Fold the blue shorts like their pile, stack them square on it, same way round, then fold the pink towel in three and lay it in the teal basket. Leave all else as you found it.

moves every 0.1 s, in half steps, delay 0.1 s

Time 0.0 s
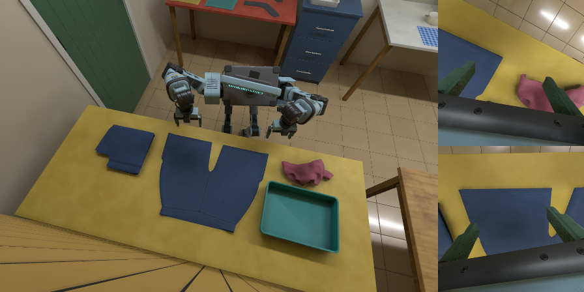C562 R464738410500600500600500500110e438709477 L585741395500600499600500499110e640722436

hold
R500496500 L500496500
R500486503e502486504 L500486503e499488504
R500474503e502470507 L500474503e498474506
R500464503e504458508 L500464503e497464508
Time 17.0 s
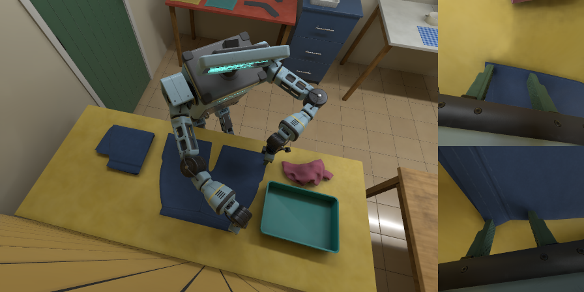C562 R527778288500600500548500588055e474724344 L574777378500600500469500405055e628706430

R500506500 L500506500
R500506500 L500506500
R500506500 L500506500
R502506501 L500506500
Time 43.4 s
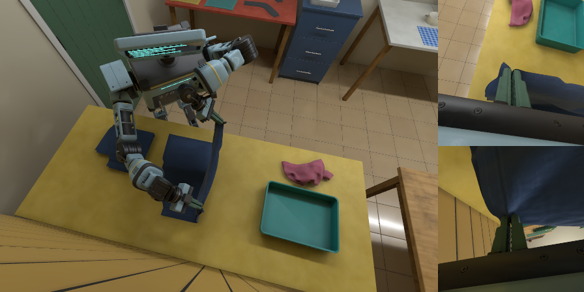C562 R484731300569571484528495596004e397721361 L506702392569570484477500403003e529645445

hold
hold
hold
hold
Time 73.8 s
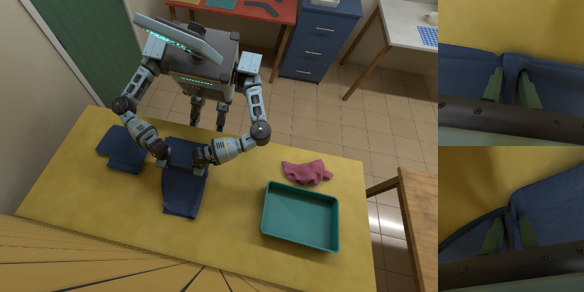C562 R431779368500600500523500597026e378722424 L480778357500600499476499403026e552705377

hold
R497508500502500501493 L503508500501500498493
hold
R499508502502500501493 L502508501502500501492
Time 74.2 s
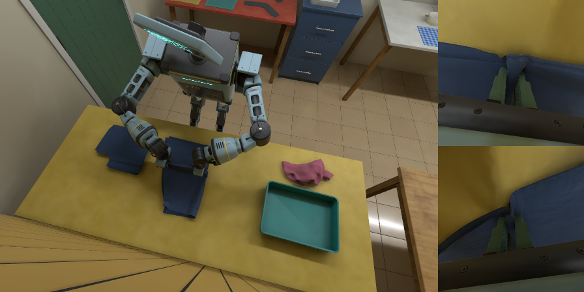C562 R431779368500600500523500597009e378722424 L480778357500600499476499403011e552705377

R499508502500500500493 L502506501502500501492
L502508501501500498495
L502508501501500498495
L503508500501500498495
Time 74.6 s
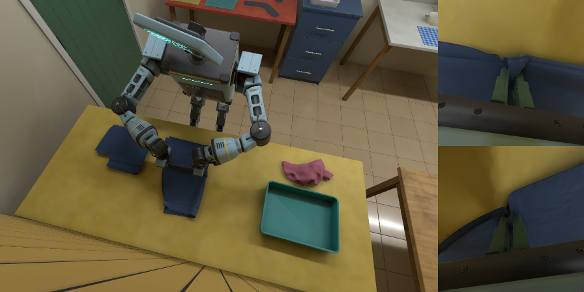C562 R431779368501600499523501597008e378722425 L480778357500600499476499403009e552706377

hold
R498510499
hold
hold
R497508500
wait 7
L503510500
hold
L503508500
hold
R498510499
hold
R499508502
hold
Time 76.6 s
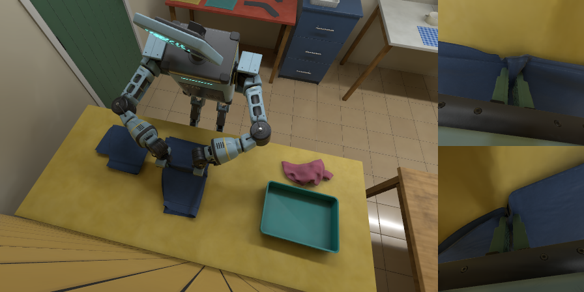C562 R431779368501600499523501597008e378722425 L480778357500600499476499403009e552706377

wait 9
R497510500
hold
hold
hold
R497508500 L503510500
hold
L503508500
hold
hold
hold
hold
hold
hold
R498510499
hold
R499508502
hold
hold
hold
hold
R497506500 L503506500
R497502500 L503502500
R498496499 L503496500
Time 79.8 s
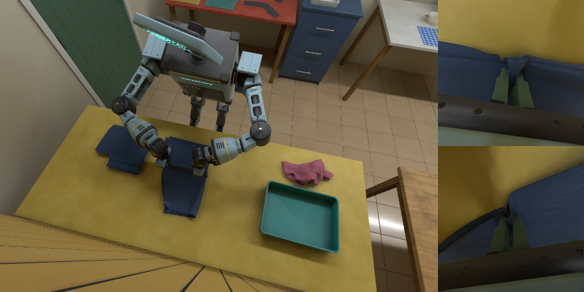C562 R431779368501600499523500597008e378722425 L480778357500600500476500403009e552706377

R500486500502502501500 L502488501
R500476500 L500478500
R500470500 L500470500
R500464500 L500464500
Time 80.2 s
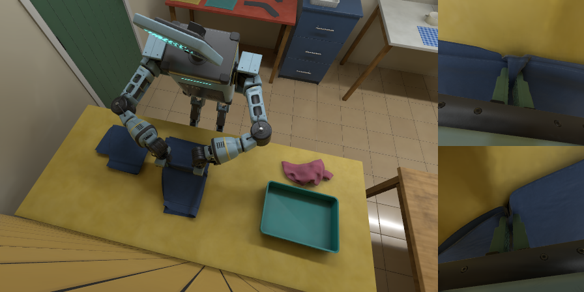C562 R431776368500600500524500597008e377720424 L480775357500600500476500403009e553703377

R500458500 L501458498
R498452499 L501450498
R498446499 L500446500
R498444499 L498446499e503468500
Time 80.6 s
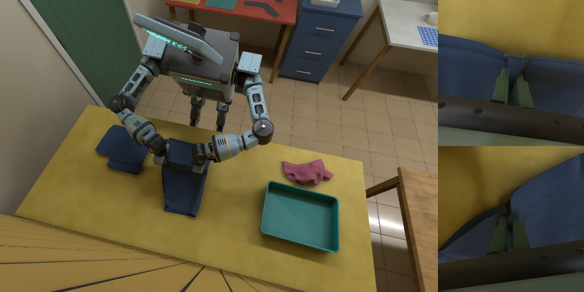C562 R431766368500600500524500597008e377715423 L480765357500600500476500403009e554699377

R500446500 L500446497e500466500
R498446499502500501500 L501446498
R500444497 L501444498
R500446500 L500446497
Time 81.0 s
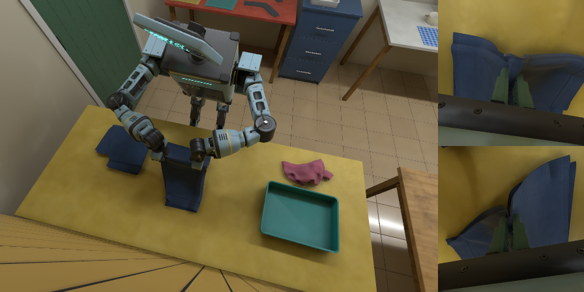C562 R430753368500600500524500597008e377709422 L480753356500600500476500403009e554692377

R500444500e499464494 L500446497
R500444497e499452494 L500446497
R498444496e501446496 L500446497
R498444496499500502500e498444499 L500446497
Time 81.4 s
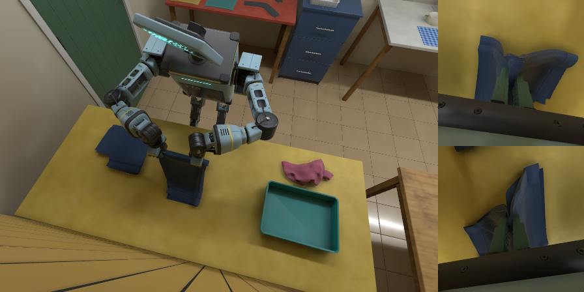C562 R430741367500600501524500597008e377699420 L480740356500600500476500403009e554686378

R498446496e500446500 L499446494497500500500
R496446495496500502500e503456500 L499446492496498502500
R499444492494500501500e506462499 L498442489494498501500
R497448490494500501500e503460502 L498448489496500499500
